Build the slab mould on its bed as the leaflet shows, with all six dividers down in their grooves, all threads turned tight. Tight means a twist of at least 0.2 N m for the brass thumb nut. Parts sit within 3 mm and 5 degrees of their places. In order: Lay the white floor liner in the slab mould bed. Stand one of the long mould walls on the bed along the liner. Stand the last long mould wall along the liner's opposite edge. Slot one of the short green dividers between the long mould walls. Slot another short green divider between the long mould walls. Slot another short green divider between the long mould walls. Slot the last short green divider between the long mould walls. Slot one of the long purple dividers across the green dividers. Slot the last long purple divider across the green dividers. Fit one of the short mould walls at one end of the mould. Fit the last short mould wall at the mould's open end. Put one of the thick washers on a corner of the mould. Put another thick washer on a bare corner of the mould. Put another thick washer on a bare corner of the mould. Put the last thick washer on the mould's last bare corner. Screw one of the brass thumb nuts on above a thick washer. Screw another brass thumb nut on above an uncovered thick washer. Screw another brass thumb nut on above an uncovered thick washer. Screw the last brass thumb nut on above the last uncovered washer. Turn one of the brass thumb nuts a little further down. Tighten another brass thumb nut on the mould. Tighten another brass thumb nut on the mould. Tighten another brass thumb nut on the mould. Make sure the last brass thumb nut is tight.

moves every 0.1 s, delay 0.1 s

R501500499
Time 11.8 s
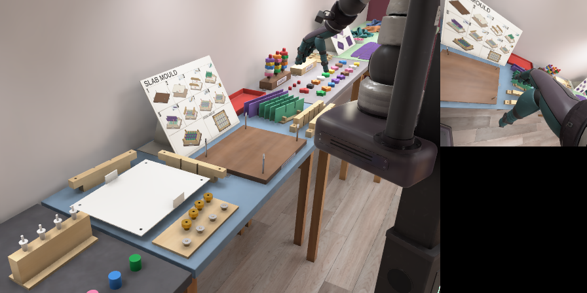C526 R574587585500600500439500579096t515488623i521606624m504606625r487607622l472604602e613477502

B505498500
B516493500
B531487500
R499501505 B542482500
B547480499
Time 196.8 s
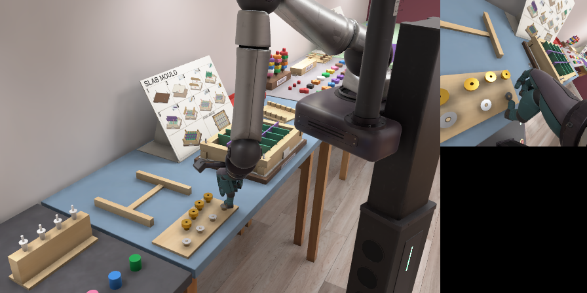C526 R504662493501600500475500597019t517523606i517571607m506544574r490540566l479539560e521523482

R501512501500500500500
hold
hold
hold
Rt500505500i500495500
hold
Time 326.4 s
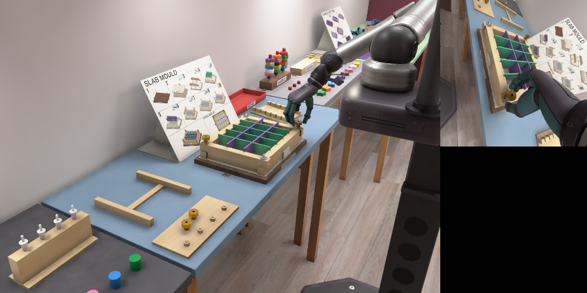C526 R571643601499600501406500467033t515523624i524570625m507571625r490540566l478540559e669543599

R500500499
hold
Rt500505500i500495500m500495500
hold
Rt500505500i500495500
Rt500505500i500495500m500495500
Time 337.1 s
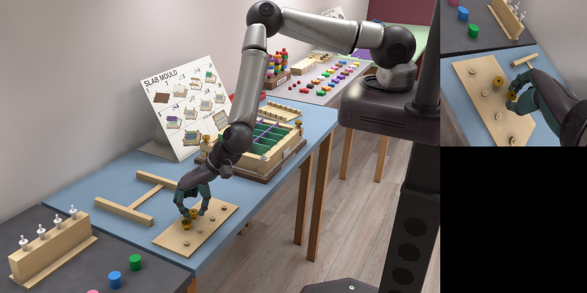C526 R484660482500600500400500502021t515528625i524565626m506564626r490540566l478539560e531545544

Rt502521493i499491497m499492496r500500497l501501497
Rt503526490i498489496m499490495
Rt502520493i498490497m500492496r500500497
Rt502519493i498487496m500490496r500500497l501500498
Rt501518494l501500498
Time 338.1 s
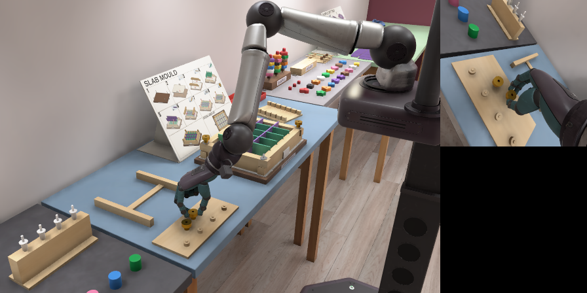C526 R484660482500600500400500502018t515531624i524564625m507563625r490541559l479540553e531545544

R501487500t502515495m499493497r500501498
R502474501500499500500l500501499e505482505
R503462503500497500500t502515496r500501499l500501499e509472510
R511454511500489500500m500494498r500502499e516461522
R520454520500479500500t502516495e524454534
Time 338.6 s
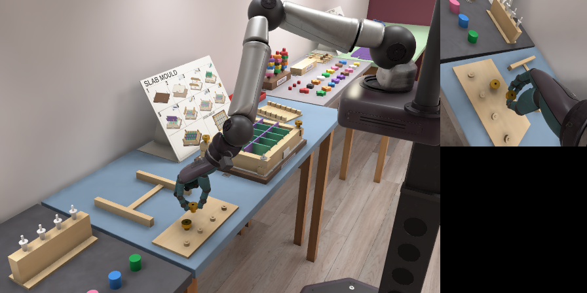C526 R484648483500600500400500497018t515530624i524564625m506563625r490542556l478542551e534536548

R530464533500468500500e531456547
R538477541500459500500e536463553
R543487546500454500500e539469551
R545491547500452500500t502515496i498491498e540471542
R546492547500452499500
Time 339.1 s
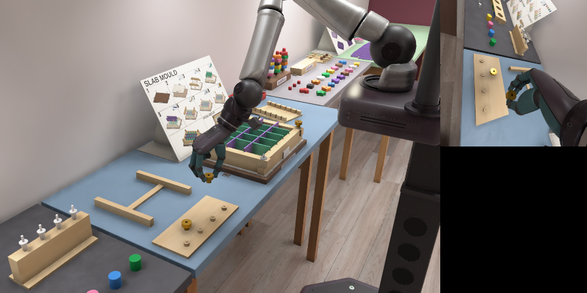C526 R497638498499600501415499448018t515530624i524564625m506563625r490543556l478542551e549519569

R546492547500452499500
R546492548500451499500
R545492548500451499500t501513496i499492497m500495498e524483513
R545492549500452499500t501512496e519486508
R544492548500452499500t501511497m500496499e515489506
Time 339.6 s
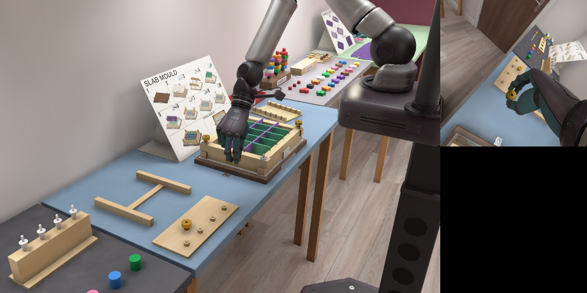C526 R518634521498600500479500402019t515530624i524564625m506563625r490543556l478542551e562510578

R545495548500452498500t502512497
R542500546501454498500t502515496i498491498m500494498
R534510536501464498500t502516495i498491497
R522519524500476499500
R512517512500487499500i499491497
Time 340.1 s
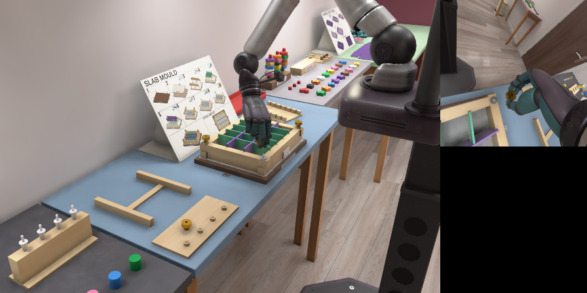C526 R533634538499600500536500407018t515530624i523564625m506563625r490543556l478542551e565510581

R505510505t502514496
hold
hold
hold
hold
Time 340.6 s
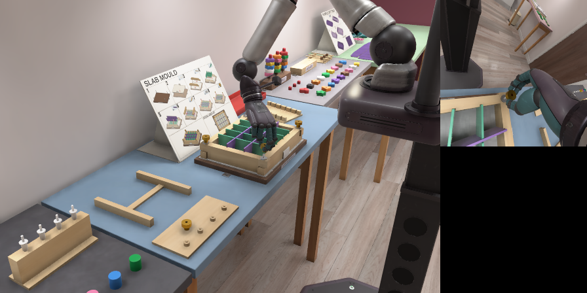C526 R535638540500600500543500410018t515530624i524564625m506563625r490543556l478542551e563512582

hold
R501505500
R500510500
R500513500
R500512500
hold
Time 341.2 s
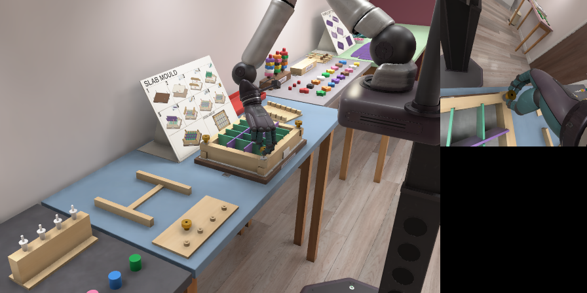C526 R534642540500600500543500410018t515530624i524564625m506563625r490543556l478542551e561516583

R501503501
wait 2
R502501500
R503501500500502500500
R503501501500512500500
R502501501500525500500t501516496
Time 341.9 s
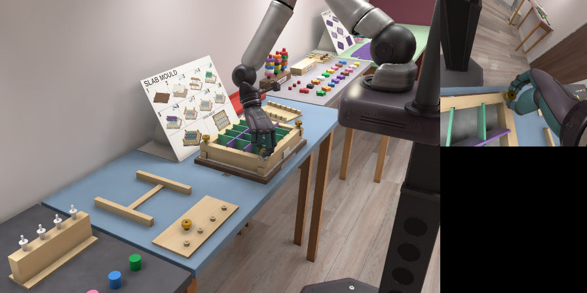C526 R534643540500600500539500408018t515530624i524563625m506562625r490543556l478542551e562516584

R502500500500542500500
R502500500500555501500
R502501500500564501500
R502501500500567500500t503515496
R501501500499568500500
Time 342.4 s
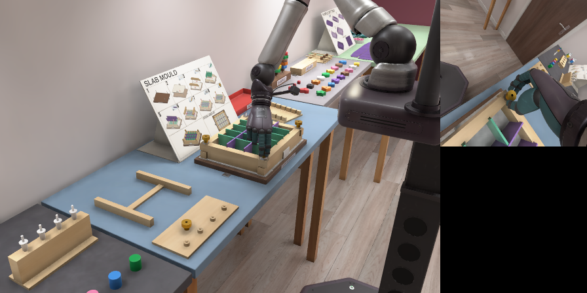C526 R534643540499600500471500404018t514530625i524563625m507562625r490543556l478542551e577516596

R502501500500568500500t504514496i498493498m500496498
R502501500500568500500i498494498e543564545
R502500500500568500500t504514496m500497499e508554524
R501500499500568501500t504514496i499492498m499495498e472544505
R500500499500567502500t503517495i499489497m499493498
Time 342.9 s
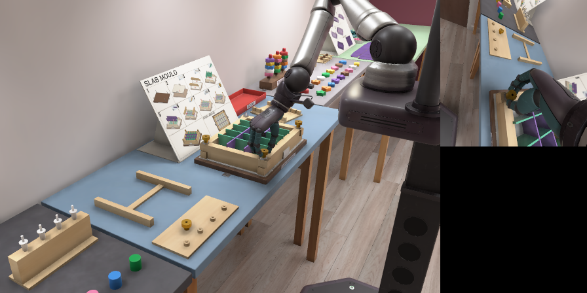C526 R535643540501600500401501486019t515530624i523564625m506563625r490543556l478542551e589537611

R500500499500567502500t503518494
R500500499500567501500t503519494
R500500499501567500500t504519494i498492497m500495498
R501500499501567499500t504518495i498492498e442542464
R501500500501568499500e443511459
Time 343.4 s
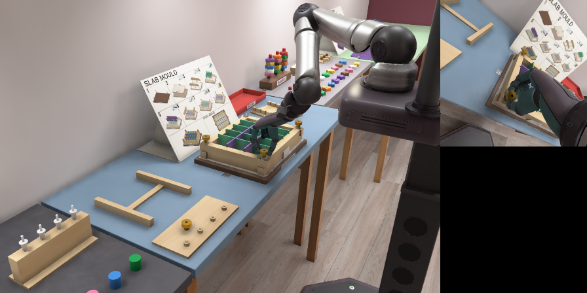C526 R535643540500600499436501577018t514529624i523562625m506561625r490543556l478542551e565561603

R501500500501568499500i499493498m500496499
R500500500501568499500t504517495m500497499
R501500500501568499500
R500500500501568500500t504516496
R500500500501568500500i499494498
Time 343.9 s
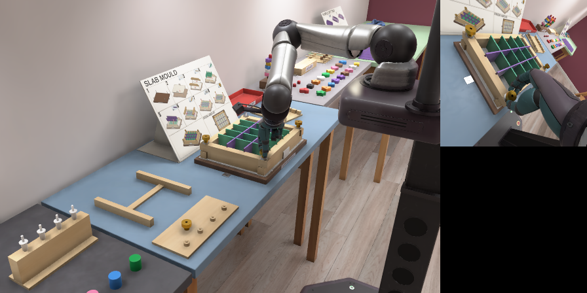C526 R535643540500600499523501597018t514529624i523562625m506562625r490543556l478542551e555571593

R500500501500568500500
R501500501500568500500t505515496e497451504
R501500501500569500500
R500499501500571500500
R501499502499572500500
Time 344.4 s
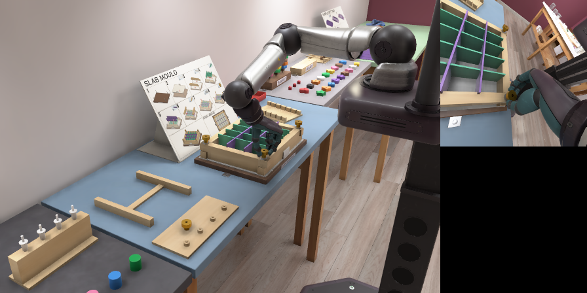C526 R535643539499600501595500532018t514529624i523563625m506562625r490543556l478542551e557563597

R501499502499566500500t504516495i499492498
R501499502499548500500
hold
R502500501500509500500
hold
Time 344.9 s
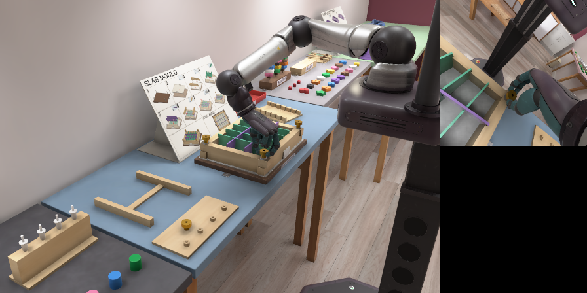C526 R534643540500600500591500459018t514530624i523564625m506563625r490543556l478542551e568564605

hold
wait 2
Rt506515496m500494498
Rt505512497i499493498m500495498
R502499501t502505499i500497499m500498499
Rt499499500i500501500m500501500
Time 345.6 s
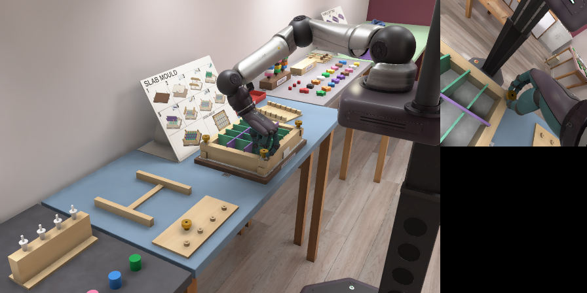C526 R534643540500600500591500459019t514529624i524564625m506563625r490543556l478542551e568564605

R502498501t499497500i500503500m500504500
R502497501500499500500t500496500i500505500m500505500
R501497501500490500500t501494500i500506500m500507500r500499502l500499501
R501498500500477500500t502496500i500504500m500505500r500498506l501498505
R501500499500460500500m500502500r500498504l500498504e464465473
R501500499500446500500t501500500r500498507l501498504
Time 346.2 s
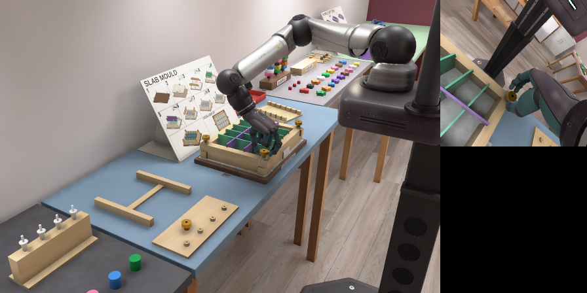C526 R535642540500600500597500475033t514523625i524570625m506571625r490542559l478540554e563561601

R500499499500438500500l501499504
R501499499500435500500r500499505l501500504
R501499500501435500500e476485473
R501499500501434500500
R501499500501434500500l500500501e487484481
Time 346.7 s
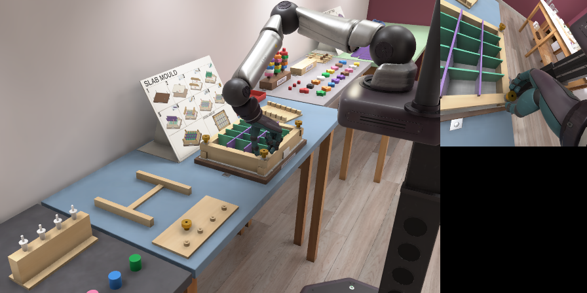C526 R535642540500600500570501572032t515523625i524570625m506570625r490540566l479539559e550549588

R501499500501434500500
R502499500500435500500
R502499500500435500500e504475496
R502499500500435501500
R501499500500435501500e517471508
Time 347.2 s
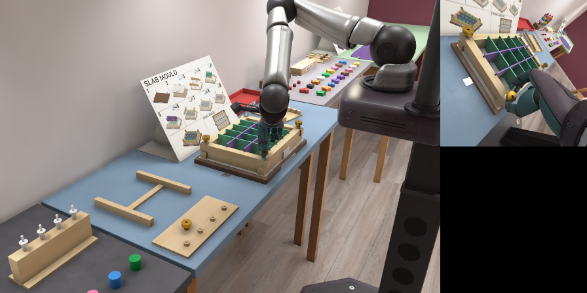C526 R534642540500600500476500597032t515523625i524570625m506570625r490540566l479539560e549539584

R501499500500434501500
R502499500500434500500e533466517
R502499500500434500500
R502499500500435501500
R502499500500435501500e550468521
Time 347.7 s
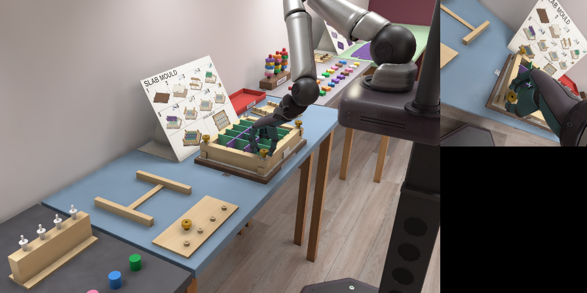C526 R534642540500600500405500531032t515523625i524570625m506570625r490540566l479539560e563524590

R503499500500435501500
R502499501500434500500
R503499502500434500500
R503500503500434499500
R502500505500437500500e535531534
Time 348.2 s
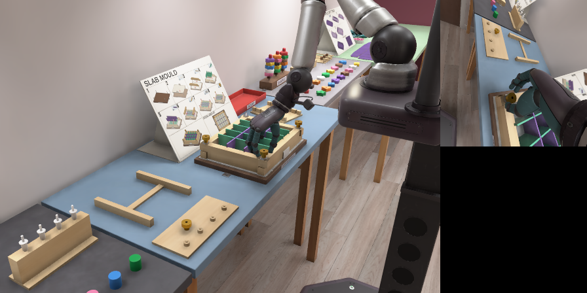C526 R535642539499600501423500436032t515523625i524570625m506570625r490540566l479539560e582518600

R501500505500455500500e522529525
R500499504499477500500
R500499501
hold
hold
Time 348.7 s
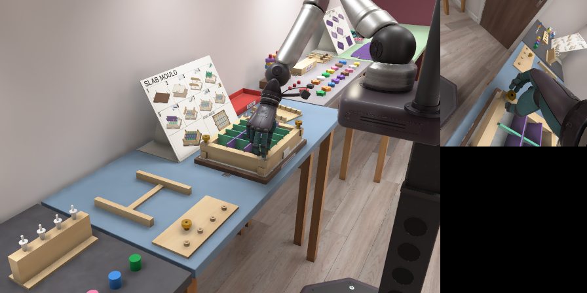C526 R535642540500600500455500411032t515523625i524570625m506570625r490540566l479539560e588525606

hold
hold
R500500499
R500500498
hold
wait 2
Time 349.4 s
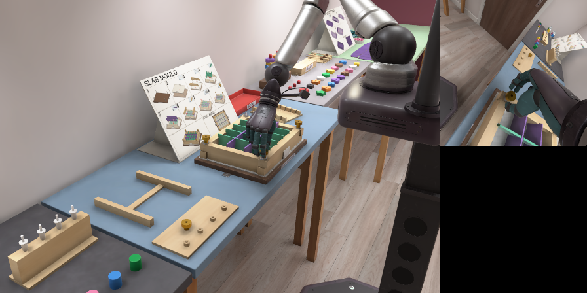C526 R534642540500600500454500411032t515523625i524570625m506570625r490540566l479539560e587525606

Rt500506500i500496500m500496500
Rm500495500
Ri500495500
Rt500500499i500495500m500495500
Ri500495500m500496500
Rt500505499i500499500m500499500
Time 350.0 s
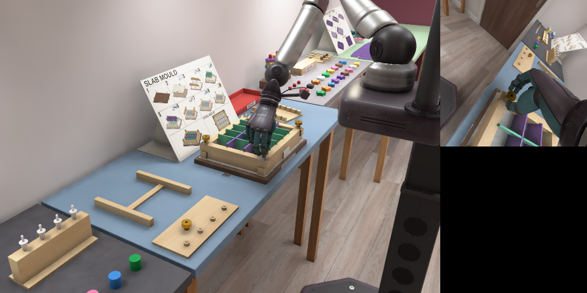C526 R535642540500600500454500411023t515527624i524564625m506564625r490540566l479539560e587525606

Rt501516496i499496498m500496497r500501498l500500498
Rt503528491i498491496m500491495r500500497
Rt504531488i498487495m500488494l501500497
Rt504528489r500500497
R500499498500501500500r500500497l501501497
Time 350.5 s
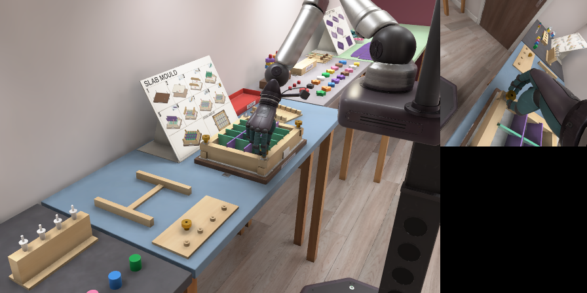C526 R535642540500600500454500411018t514530624i524563625m507562624r491540562l479539557e587525606

R501499498500510500500t504526490m499489496
R501499498500523500500t504525491i498488496m499490496r500500497l500500498
R500499497499540500500t504524491l500500498
R500499497499554500500t504523492i498490497m500492497r500500497l500500498
R500499497500563500500t504522492i499491497l500501498e461483471
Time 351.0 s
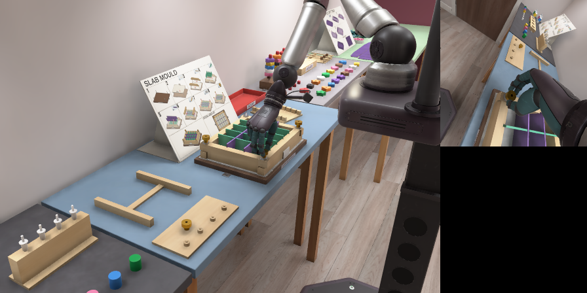C526 R534642540500600499417499445018t514529624i523562624m506561624r491540558l479540553e583519601

R500499498500567500500t504522493i499493498m500494498r499501498l500501498
R500499499501568500500i499494498m500495498
R500499499501568500500t506522494i499495499l500501499
R501499499502567500500t506521494r500502499e446530474
R501499499502567499500i500495499m499496498
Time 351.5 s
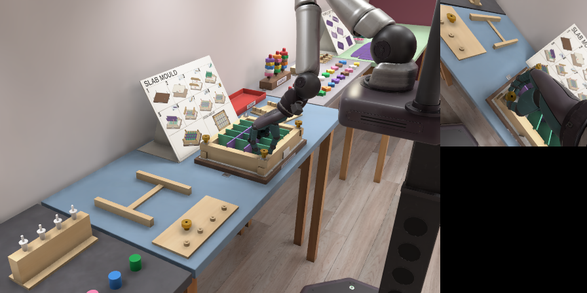C526 R534642540500600499406500534019t513528624i523562625m506561624r490541557l478541551e563523590

R501500499501567499500t506520494i500496498e458537478
R500499499501567500500t506519495r500501499
R500499499501567500500t506518495i499495498e474536488
R500499499501568500500t506520494i499493498m500494498
R500499499500568499500t506521493m500493497
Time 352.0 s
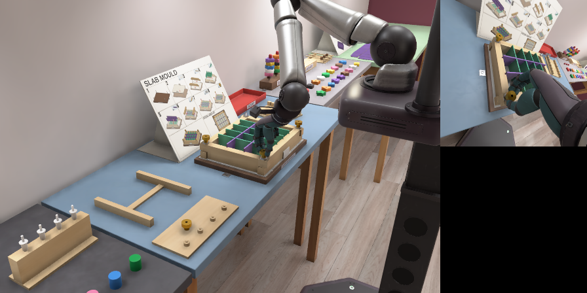C526 R535642540499600500479500598019t514529624i524563625m505562624r490543556l478542551e549538583

R500499500500568499500i498492498e495527504
R500499500500567500500
R500499500500568500500
R500499501500568500500e513520520
R500499501500568500500i499490497
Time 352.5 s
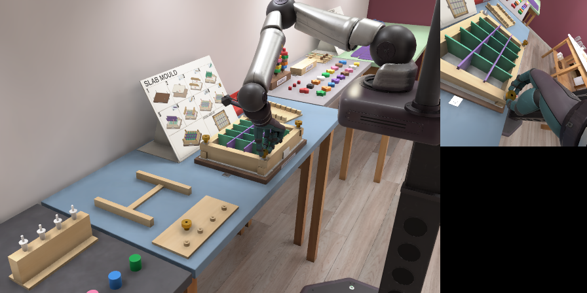C526 R535642539499600500573500568018t516530624i523564625m505562624r490543556l478542551e549548587

R500499501499568500500
R501499501499565500500e529513530
R501499501499547500500
R501499501500525500500t502520493
hold
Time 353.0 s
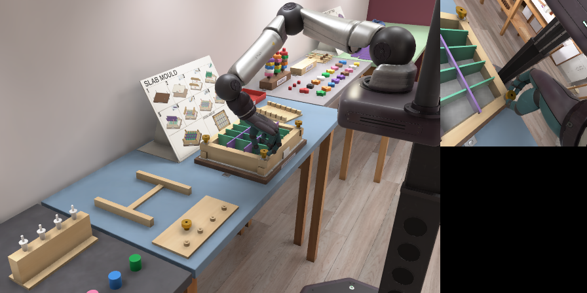C526 R534642539500600500600500494018t516530624i523564625m505562624r490543556l478542551e558553597

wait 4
Rt501511497i499494498m500496498
Rt500501500i500499500m500499500
Rt500498500i500502500m500502500
Rt500496500i500504500m500504500
Rt500495500i500506500m500506500r500499502l500499501
Rt500495500m501506500r500498504
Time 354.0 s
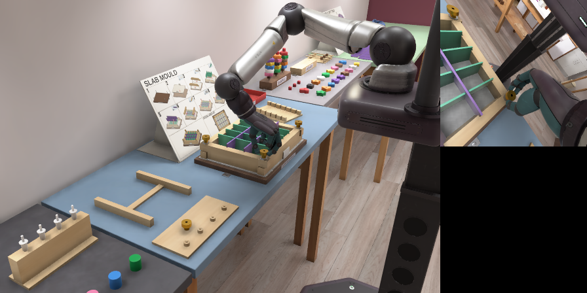C526 R534642540500600500600500492024t515527624i523567625m505565624r490543556l478542551e559553597

Rt500497500i500502500l500498505
Rr500499506l500499504
Rm500500501l501498504
R501500500r500500504l501499503
R501500500500495500500
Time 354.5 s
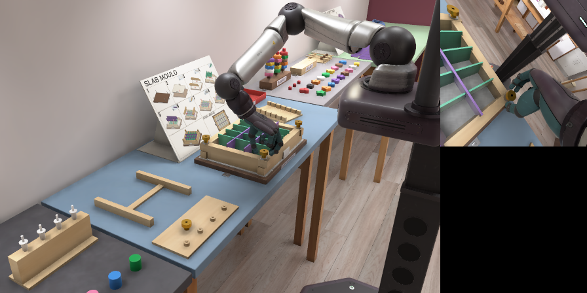C526 R534642540500600500600500492032t515523624i523570625m506570625r490541563l478539556e559553597

R501500500500484500500r500500502l500500502
R501500500500469500500r500500502
R501500500500452500500l500500501e479495480
R502499500500441500500l500500501
R502499500500435500500
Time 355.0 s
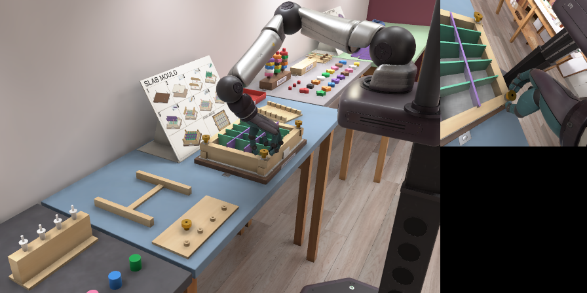C526 R534643540500600500594501534032t515523624i523570625m506570626r490541566l479539559e552551591

R501499500501433500500
R501499500501433500500e488482481
R501499500501434500500
R501499500500434500500
R501499500500434501500e506474497
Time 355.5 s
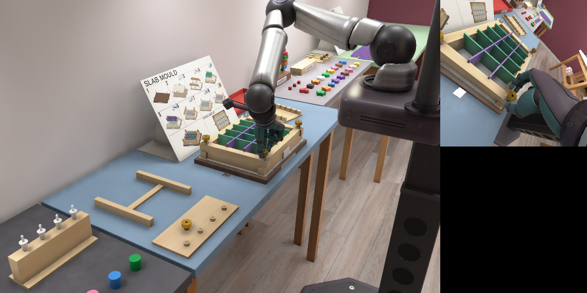C526 R534643540500600500511500599032t515523624i523570625m506570626r490541566l478539559e548542583

R502499500500433501500
R502499500501433501500e518470508
R502499500501433500500
R502499499500434500500e534466518
R502499499500434500500
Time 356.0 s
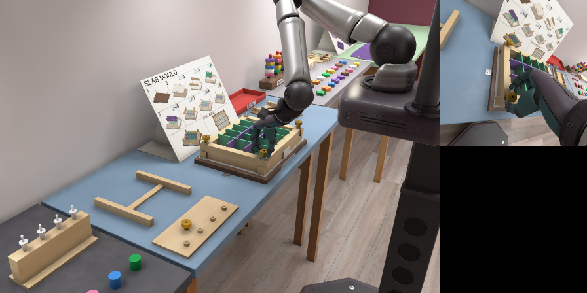C526 R534643540500600500427500568032t515523624i523570625m506570626r490541566l478539559e556528586

R502499500499434501500e550467524
R502499500499433501500
R503499501500433500500e553479525
R503499502500433500500
R502500503500434500500
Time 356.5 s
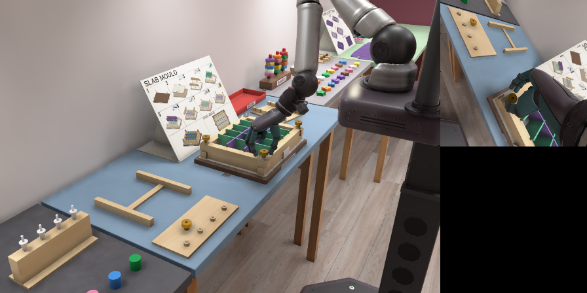C526 R534642538500600500404500473032t515523624i523570625m506570626r490541566l478539559e576517596

R502500504500434500500
R502500505500444500500
R501499505500466500500
R500499503499486500500
hold
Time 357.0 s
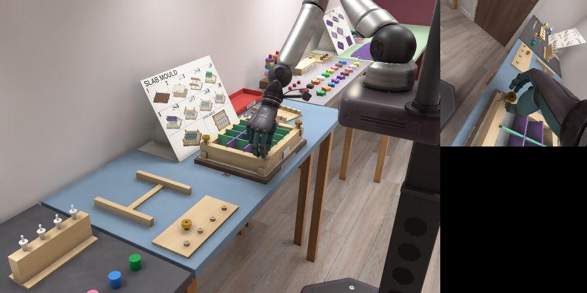C526 R535642540499600501453500412032t515523624i523570625m506570626r490541566l478539559e587525606

hold
hold
Rt500505500i500496500m500494500
R500500500500500500500
Ri500496500m500494500
